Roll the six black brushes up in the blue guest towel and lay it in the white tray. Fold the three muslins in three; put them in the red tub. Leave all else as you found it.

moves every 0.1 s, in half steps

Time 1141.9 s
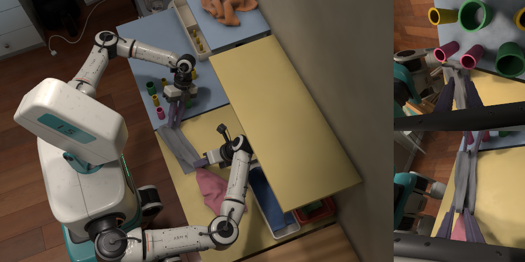C562 R465866411439578512574551543024e487807330 L440870455473583451575550543025e386802504

R509492502e503486505
R502498501500500500503e502494501
hold
hold
hold
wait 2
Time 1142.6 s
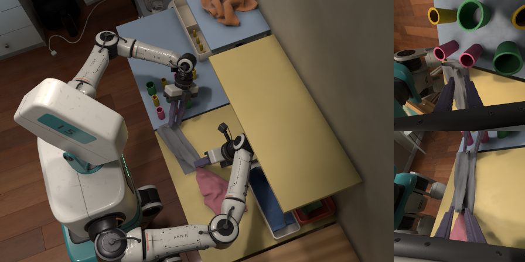C562 R466866411439578512574551543027e487805331 L441870455473583451575550543025e386802504

R504494495504502493500 L504492501501500496504
R506486492507506482500 L507484501501500493505
R509480489509508477500 L508480499501500490500
R511480491511510478500 L510478501500500487505
R512480489511512478500 L513476500502500486500
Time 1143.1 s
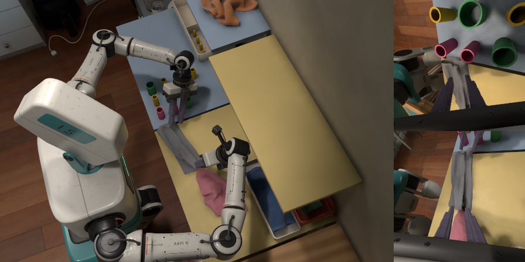C562 R468862409452585521583536541027e489801321 L443866455479585452579544543031e384800505

R512478486510514479500 L513474498502500486500
R510480482509516484500 L514474496500502484500
R510482479508518488500 L517474496499502483503
R511484475505524491500 L515474495499500483500
R512486473502526494500 L516474493499500483500
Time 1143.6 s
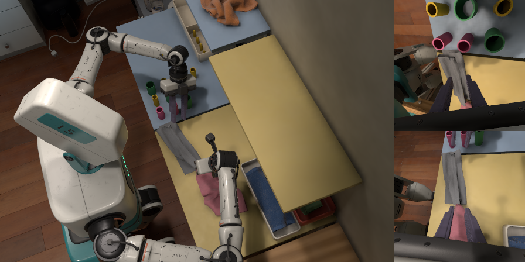C562 R471857404471589534594520528027e489797306 L447859454492587452585531543034e379797506

R511490475500524494500 L514480493497502485500
R510492479498520496500 L511486493496502489500
R507494482498518496500 L508490494496500492500
R507494482498518496503e496486480 L510490495498500493503
R508494481497520497500e496484480 L508490494499500492500
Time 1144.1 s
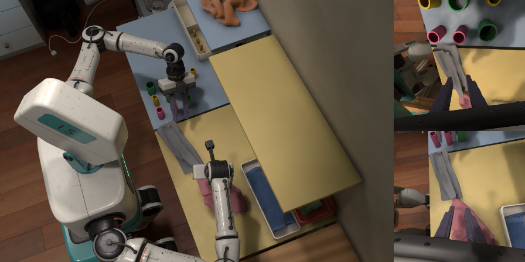C562 R473854398482591538598516508027e488794297 L450854453501587450588523542034e377796506

R510494479497522497500e496484480 L508492494498502490500
R510496479497522497500 L508492494496502492500
R507494480495522496500 L508492494496500492500
R510494479495522496500 L509490492496500492500
R508496478497522497500 L508492491496502492500
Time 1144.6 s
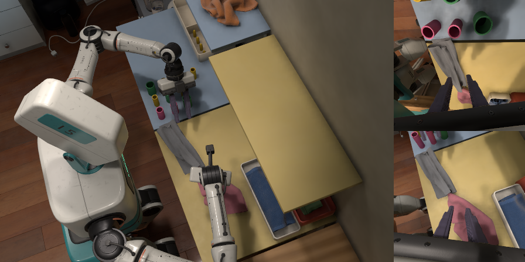C562 R476853393493592538598512487030e487790292 L452852451508585448590516541037e374796507

R508498478497522497500 L509494492496502492500
R507498480495522496500 L509494492496500492500
R507498480497522497500 L508492491496500492500
R507498480497522497500 L509494489496502492500
R507500480497520497500 L509494489496502492500e497494500
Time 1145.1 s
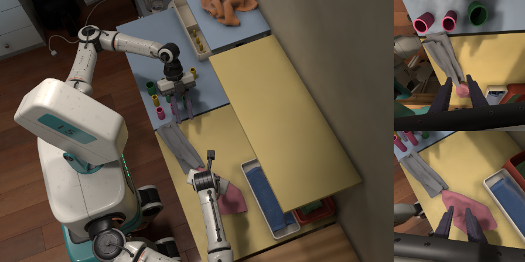C562 R478852387504593536594509466030e485789288 L454850448514583445592511539037e373796507

R508502481496520499500 L509494489495500493503
R507502480497520500500 L508494491495500493500
R506502481498520499500 L506496490495502493500
R506504481498520499500 L506496490497502495500
R506504481497520497500 L508496491497500495500
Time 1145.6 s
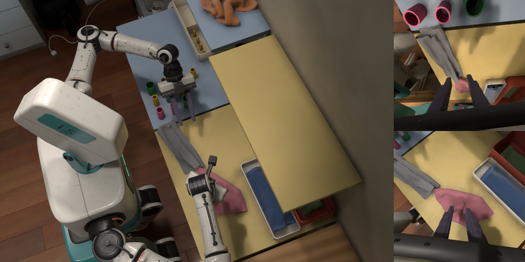C562 R480853382511594533586507450030e484788286 L456849446518580442592507538040e372796507

R504504483497520500500 L508496491498500493500
R504506483497520500500 L506496492497502495500
R504508483497520500500 L506496492497502495500
R504508483497520500500 L506498490495500493500
R507510477497526500500 L508498488495502493500
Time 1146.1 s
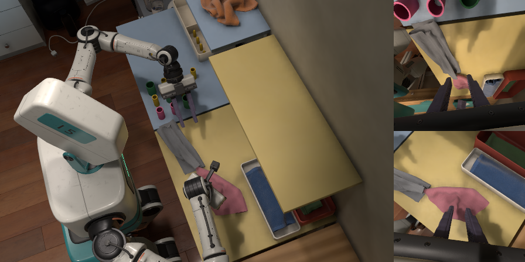C562 R481854377517595527574506433030e484789285 L458848443522576439593502537040e372796507

R506516471496532499500 L508498488495502493500
R506520468496532499500 L505498491
R506520471497532500500e498500499
R505520473496532502500e501500498
R504520474496528502500
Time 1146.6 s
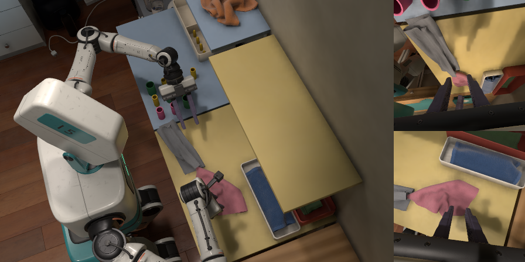C562 R483859370524595519553504415030e483790284 L459847441524575438593500536040e372797507

R503520479497526500500
R501518480497524500500
R500518482497522503500
R502516486499518502500
R502510491499510502500
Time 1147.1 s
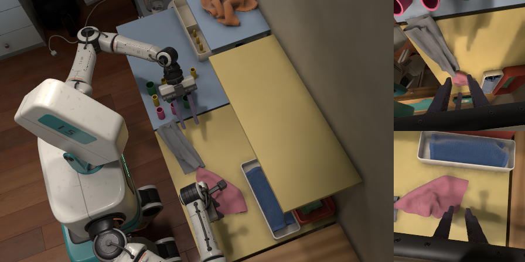C562 R483864364526596510531502405030e483793284 L459847441524575438593500536040e372797507

R500504497
R500500500500500500500
hold
R500502500
R500506503500504497500
R500510506501508496500
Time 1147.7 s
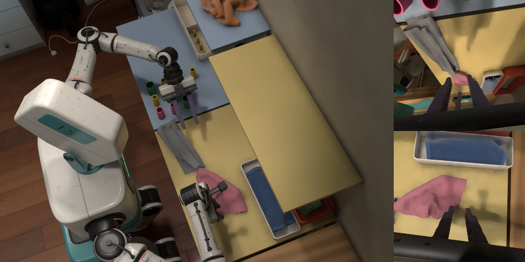C562 R483865363527596509528501404030e483794285 L459847441524575438593500536040e372797507

R502512507502510494500
R502514507502510491500
R501518508502510491500
R501518508501510493500
R500518506501510493500
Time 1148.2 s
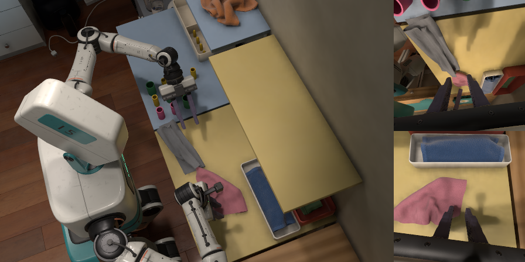C562 R484870366534594508519501402030e485797290 L459847441524575438593500536040e372797507

R499518504501508493500
R500520503501504496500
R502520501501502496500
R502518501501502496500
R500516500
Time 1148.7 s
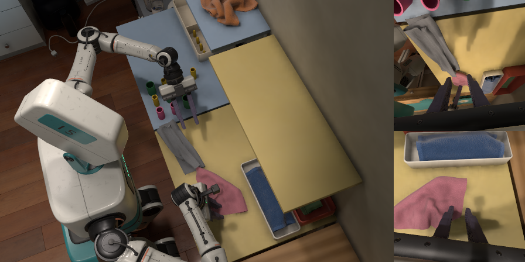C562 R484875366539592507515501401030e485802293 L459847441524575438593500536040e372797507

R500514500500500497500
R500512500
R500512500
R500514500
hold
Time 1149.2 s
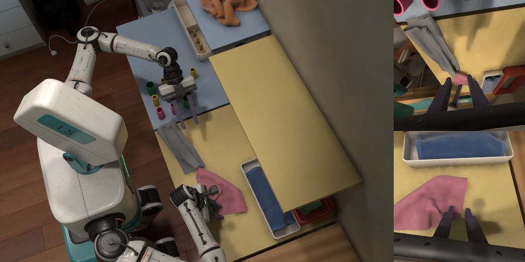C562 R484877367541591508515502401029e485803293 L459847441524575438593500536040e372797507

hold
hold
R501514498499502502497
hold
R501514498499500502492
hold
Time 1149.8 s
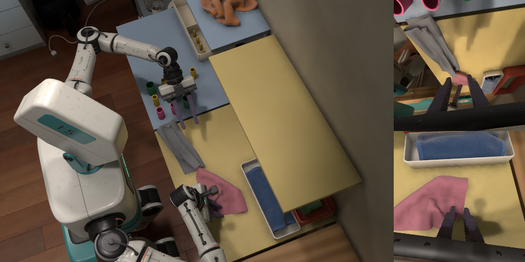C562 R484877367541591509514503401022e485803293 L459847441524574438593500536040e372797507

R500514494
hold
R500514494496500502495
hold
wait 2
R501514493496500502495
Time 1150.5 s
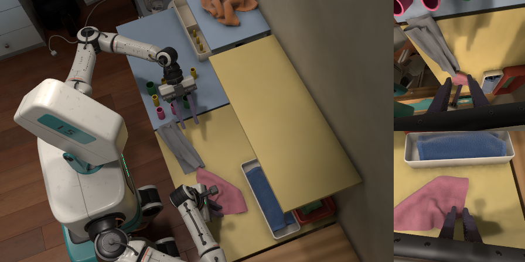C562 R484877367541591509515503401017e485803293 L459847441524574438593500536040e372797507

hold
hold
R501514493496502502500
R501514493496502502496
hold
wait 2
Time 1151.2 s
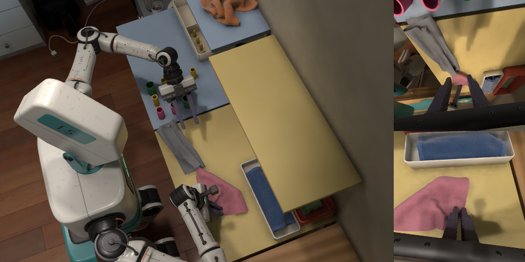C562 R484877367541591509514503401009e485803293 L459847441524574438593500536040e372797507

R499514492496500502497
hold
R500514494496500502504
hold
R500514494497500503495
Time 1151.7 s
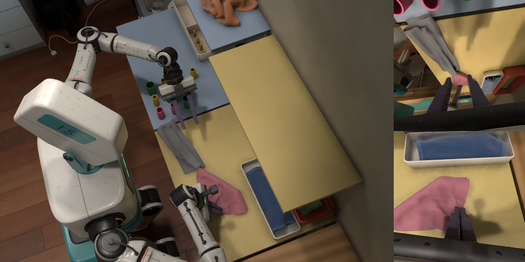C562 R484877367541591508514502401003e485803293 L459847441524574438593500536040e372797507

hold
hold
hold
hold
hold
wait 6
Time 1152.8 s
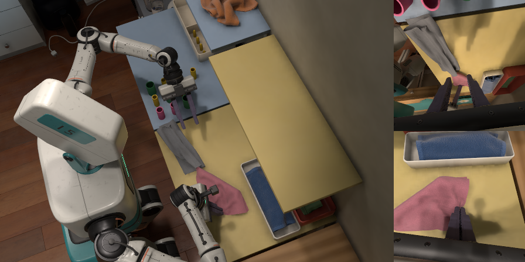C562 R484877367541591508514502401002e485803293 L459847441524574438593500536040e372797507

R498506496 L508502494
R498500496497500503500e502490504 L517502486
R498490499496498505500 L522500480500498500500
R496480502498498506500 L521500478
R495476503500498506500 L524502475500498500500
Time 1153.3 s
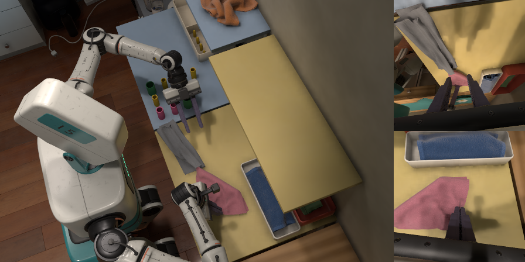C562 R483874367537593507515501401002e486801293 L464848437524575438593500537040e377798506

R496474502500496506500 L528502474500498500497
R497472503500496506500 L529502472500498500500
R496472505499498507500 L529502469
R493470505498498509500 L531504466498498499500
R490468505499496510500 L533504465e540504490
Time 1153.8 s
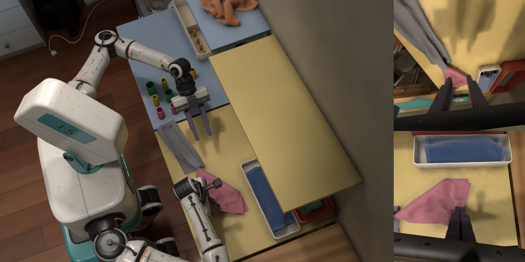C562 R482866368531595507518502402002e486796292 L472848428525574438592501538037e387801504

R489466507502496513500 L533504465500498500500e540500490
R488468505504496514500 L533502465
R486470507504496514500 L531504463501498498497
R486474507504496514500 L531506463
R485480505502496513500 L530506462500500500500
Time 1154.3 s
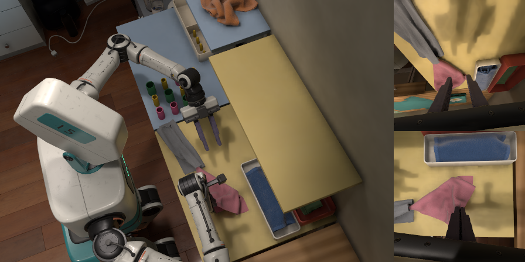C562 R479858369519597511521507402002e485792289 L480849419526574438592500539037e399802500

R483486504502496513500 L530506462502500501500
R483488504502496513500 L528508464
R483490504502496513500 L527508468
R482492503504496511500 L524508468503500500500
R483494501504496511500 L522508471
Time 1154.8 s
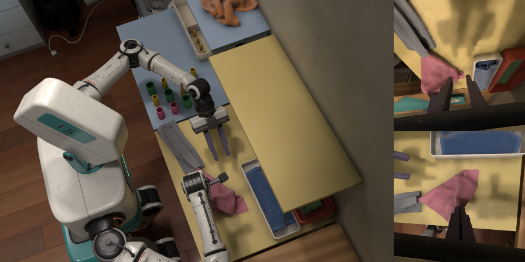C562 R473855370507599514524512404002e485791288 L488852409525576440592500539034e410804495

R482496500502496510500 L519508472
R483496501501496508500 L518508476502500501500
R484498500502498507500 L515506479
R487500500502498507500 L513504482
R492500501 L508504488
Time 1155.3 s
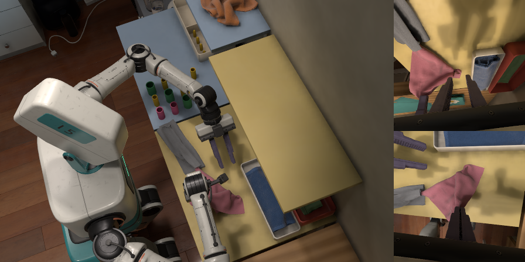C562 R469854370499599516525515404002e484792286 L492853403524576440592501539034e416804490

hold
hold
hold
hold
hold
R500502500 L506506484502502501500
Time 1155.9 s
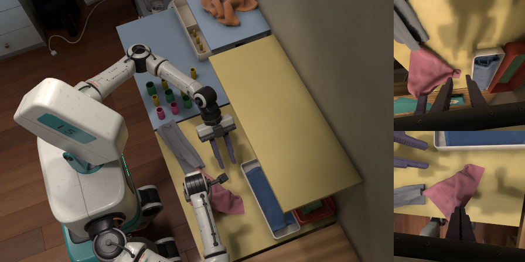C562 R469854371499599516525515404002e484792286 L493853403525576440592500539034e417804489

R500504500 L510512467503506500500
R500506497501500498500 L513516456503508500500
R500506497 L516518453503510500500
R501508498 L516520448504512501500
R501508498 L515522445504514501500
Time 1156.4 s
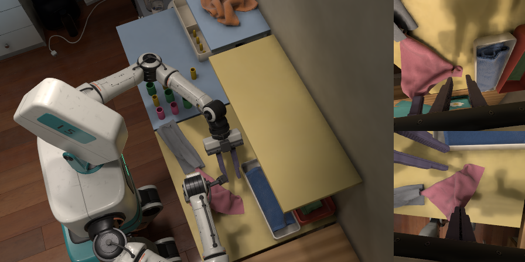C562 R469856370500599516525516405002e484793286 L497858390518579441596500530034e426806480

R501508498 L517522446504516501500
R500508497501500498500e498494496 L516524448506516502500
R500508497e500496497 L513522451507518501500e541494440
R501506498501500498500 L512522455508520499500e536492439
R500508500 L512522461510520501500
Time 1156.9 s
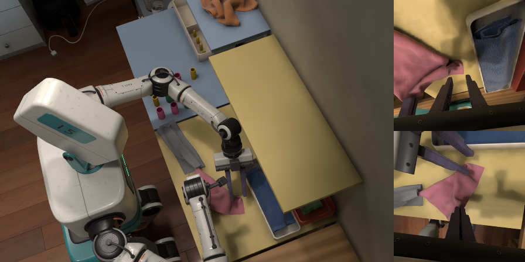C562 R469857370501599517525516405002e483792285 L500864377508582443599500514034e437806464

R498510499 L510524464513520500500
R500508497500500497500 L509520468511522499500
R500508497 L505518473511522499500
R498508499 L505516478513520498500
R500506500 L504516483513518498500
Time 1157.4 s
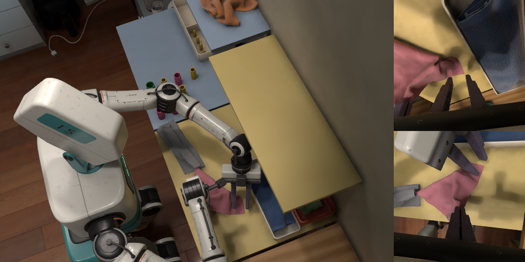C562 R469860369502599516525515405002e483794285 L503870369496588453600500492034e444805446

R500504500 L503514487511516499500
R500504500 L502512491508512499500
L501510496506508500500
L500510500504506498500
L500512500504504498500
